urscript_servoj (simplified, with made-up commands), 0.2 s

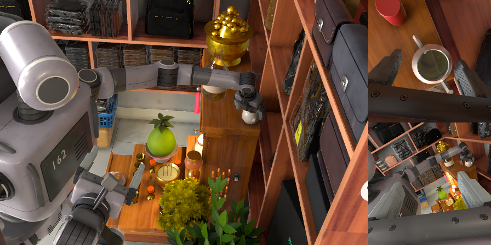R joints 60 34 -13 109 -54 76 -6, 358 -113 1265, -13 99 -7, 96 11 -26, 94. L joints 73 55 -70 42 -124 76 63, 523 663 880, 10 41 -90, 97 -26 -2, 94. Torso joints 356. Camera 681 -650 1913, -24 72 -65, 94 35 4
right: servoj([1.0554, 0.5858, -0.2228, 1.9060, -0.9479, 1.3199, -0.1131])
right: rq_move(0)
left: servoj([1.2754, 0.9597, -1.2154, 0.7247, -2.1636, 1.3219, 1.1033])
left: rq_move(0)
set_torso([0.356])

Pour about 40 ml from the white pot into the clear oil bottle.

left: servoj([1.2537, 0.9253, -1.2161, 0.6426, -2.1622, 1.2599, 1.0767])
left: rq_move(14)
